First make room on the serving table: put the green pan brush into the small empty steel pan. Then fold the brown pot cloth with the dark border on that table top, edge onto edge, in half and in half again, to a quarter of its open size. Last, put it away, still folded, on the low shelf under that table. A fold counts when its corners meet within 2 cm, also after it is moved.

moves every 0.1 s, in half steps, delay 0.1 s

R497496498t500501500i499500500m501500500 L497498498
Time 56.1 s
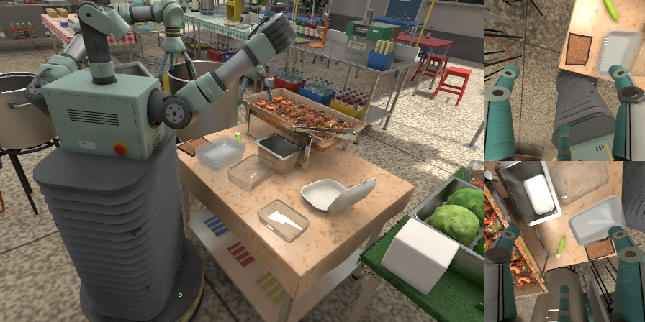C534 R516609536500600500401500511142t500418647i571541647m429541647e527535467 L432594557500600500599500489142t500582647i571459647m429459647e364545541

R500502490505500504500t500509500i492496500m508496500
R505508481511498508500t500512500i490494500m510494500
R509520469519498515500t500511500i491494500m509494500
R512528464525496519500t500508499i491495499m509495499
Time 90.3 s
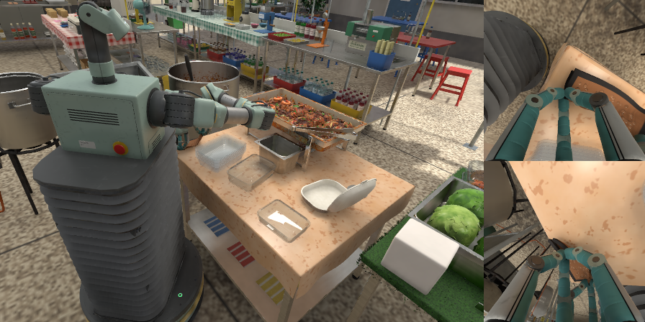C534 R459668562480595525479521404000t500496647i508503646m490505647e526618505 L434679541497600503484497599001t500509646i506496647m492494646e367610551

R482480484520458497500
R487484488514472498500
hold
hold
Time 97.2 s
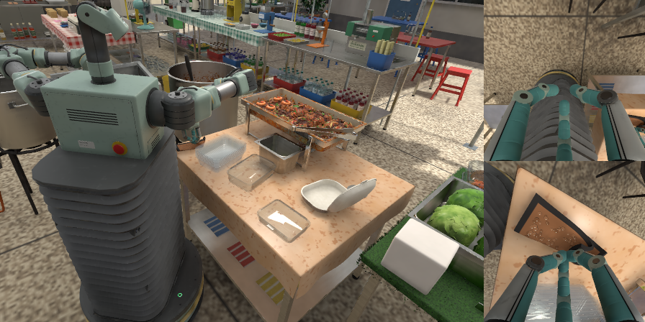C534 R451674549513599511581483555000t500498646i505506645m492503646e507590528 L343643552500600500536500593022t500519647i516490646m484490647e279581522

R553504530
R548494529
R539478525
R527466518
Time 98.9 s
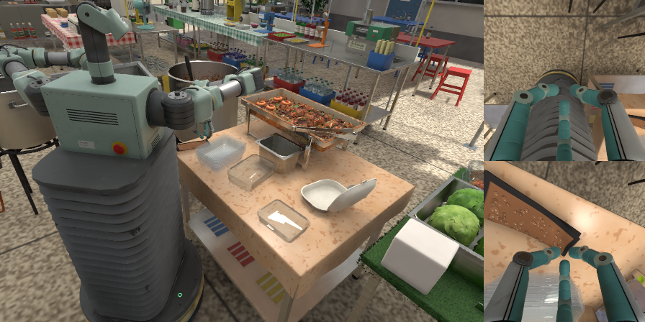C534 R463672557508600503587491549019t500483646i514510646m485510647e514588522 L343643552500600500536500593022t500519647i516490646m484490647e279581522

R492530504496508515500i501500500m499500500
R491528506t500501501i500499500m500499500
R494522505
R493518502
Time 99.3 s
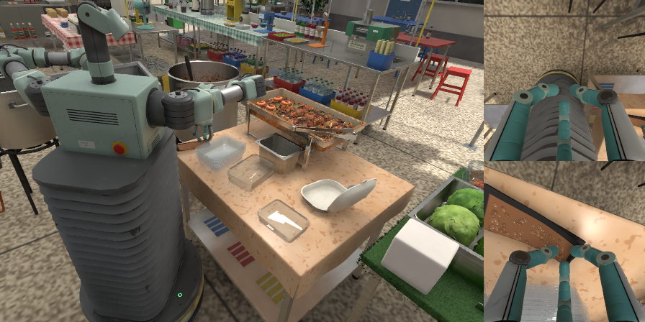C534 R461677558500600500589500545023t500481646i516510646m483510647e516594521 L343643552500600500536500593022t500519647i516490646m484490647e279581522

R496512502m501500500
R497506500500500500500t500501500i499499500m501499500
hold
hold
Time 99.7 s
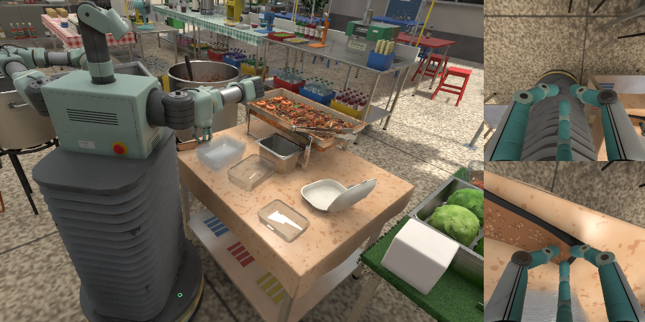C534 R460680558500600500590500545021t500482647i516510646m484509647e515596522 L343643552500600500536500593022t500519647i516490646m484490647e279581522

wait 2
R495498494
R488500489
R481502483
R476502479
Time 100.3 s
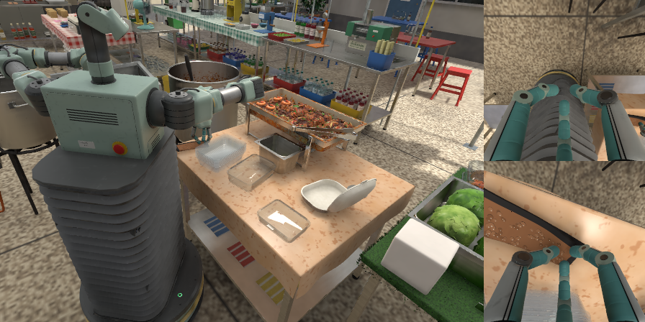C534 R459680558500600500589500545020t500482647i515509646m484509647e515596522 L343643552500600500536500593022t500519647i516490646m484490647e279581522

R474502475
R474502475
R479502479
R482502484
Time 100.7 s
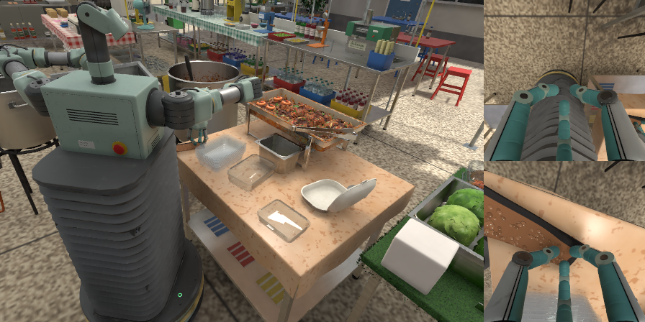C534 R455680554500600500589500545019t500483647i515509646m484509647e513597523 L343643552500600500536500593022t500519647i516490646m484490647e279581522

R488500489
Rt500499500
hold
Ri501499500m500500499
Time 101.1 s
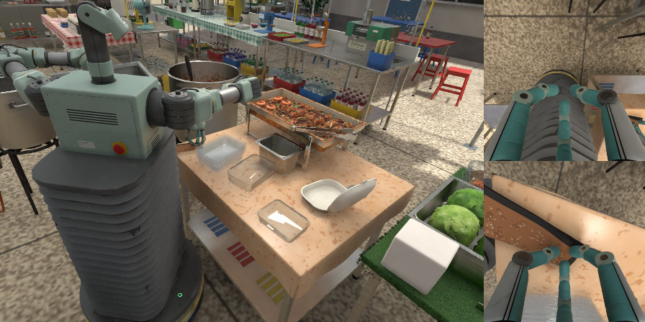C534 R453680552500600500589500545019t500483646i515509646m485509647e512597524 L343643552500600500536500593022t500519647i516490646m484490647e279581522

hold
Rt500499500
R500490497t500489500i509504500m492504500
R498478496t500478499i518510500m482510500
R489466492502502497500t500474499i522512500m478512500
R475460483504502491500t500486500i514508500m487507501
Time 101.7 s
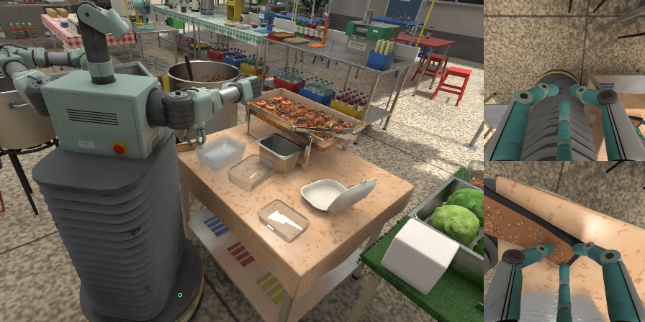C534 R452679552500600500590500545044t500468646i526514646m475514646e512596524 L343643552500600500536500593022t500519647i516490646m484490647e279581522

R451464475508502483500t500498501i504503500m496502501
R427474467513502472500t500505501i498500500
R410486459517502465500i497499500m502499500
R402492458519502462500
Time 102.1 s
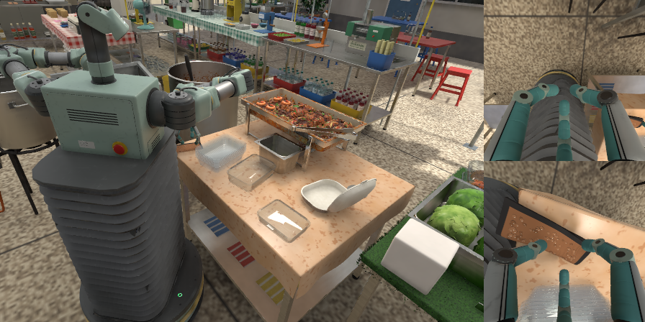C534 R444673548511599505589487543061t500462647i534519646m467519647e504592530 L343643552500600500536500593022t500519647i516490646m484490647e279581522

R400496456520502460500
R401496455520502460500
R415502460519502462500
R439514471517502465500
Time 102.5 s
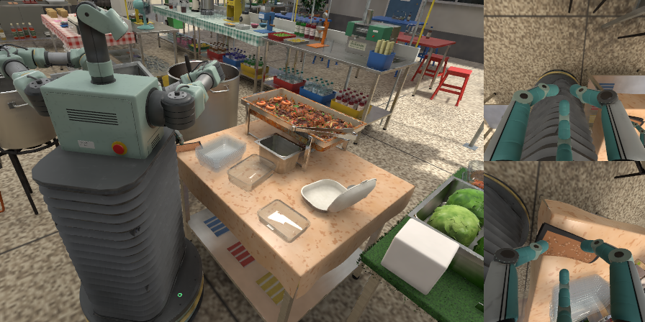C534 R427673541535592516584462539059t500463647i532519646m467519647e473588541 L343643552500600500536500593022t500519647i516490646m484490647e279581522

R466528482515500471500
R489538492510500477500
R501538498507500485500
R507530500
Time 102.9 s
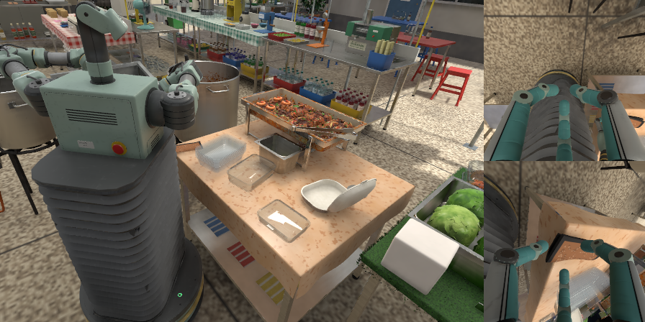C534 R421678539550583523576445535059t500463647i532519646m467519647e450591543 L343643552500600500536500593022t500519647i516490646m484490647e280581522

R507520500
hold
hold
hold
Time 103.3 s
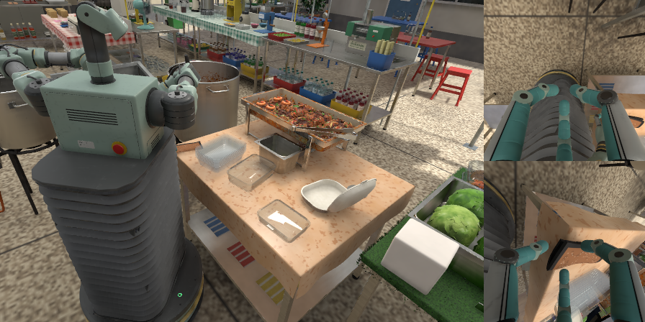C534 R422681539552582523575443534059t500463647i532519646m467519647e447594542 L343643552500600500536500593022t500519647i516490646m484490647e280581522

hold
R507500500502498497500t500497500i502501500m498501500
R512502504505498494500
R520502507505498494500
R524500508
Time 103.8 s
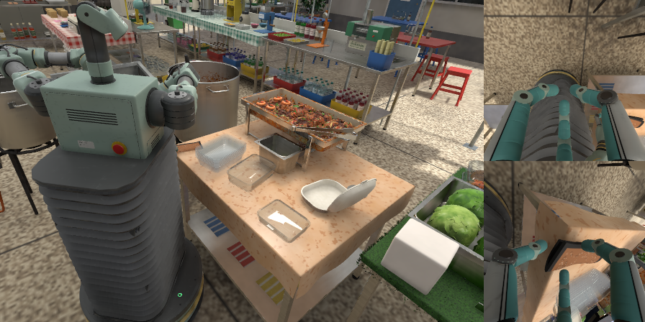C534 R423682540554581525573441534062t500461647i534519646m466519647e447594542 L343643552500600500536500593022t500519647i516490646m484490647e279581522

R522498507
R521496506
hold
hold
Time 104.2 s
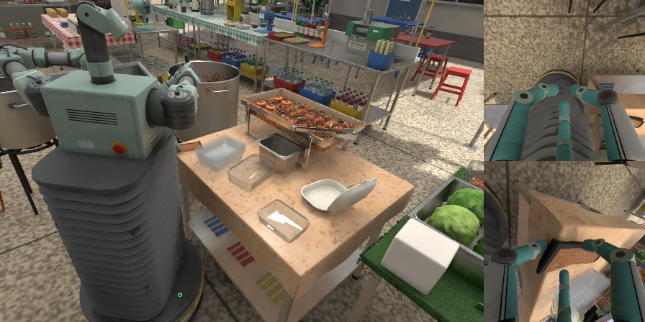C534 R427682541554580526572440534063t500460647i534520646m466519647e449593543 L343643552500600500536500593022t500519647i516490646m484490647e279581522

hold
R501498498
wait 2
R501500498t500505500i496498500m505498500
R500504497
Rt500505500i496498500m505498500
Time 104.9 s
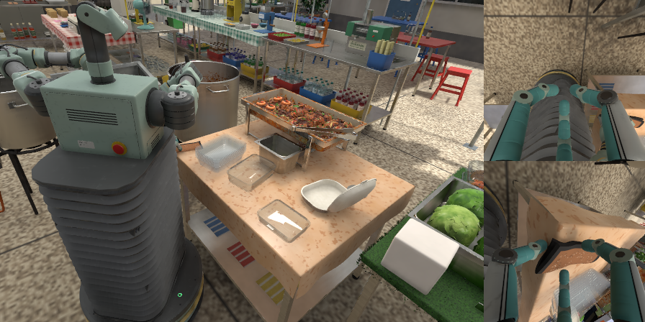C534 R427682542554580526572440534059t500462647i533519646m467519647e449593543 L343643552500600500536500593022t500519647i516490646m484490647e279581522

Rt500505500i496498500m504497500
R498498499t500505500i496498500m504497500
R497496498t500505500i496498500m504497500
R495492496t500505500i496498500m504498500
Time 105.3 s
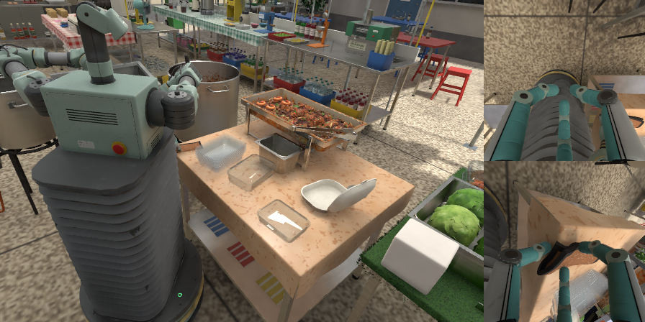C534 R427682542554580526572440534048t500468647i528516646m473516647e449594543 L343643552500600500536500593022t500519647i516490646m484490647e279581522

R496490495t500505500i496497500m504498500
R498490496t500505500i496497500m504498500
R498492496t500505500i496497500m504497500
R498492496t500505500i496498500m504497500e500502500
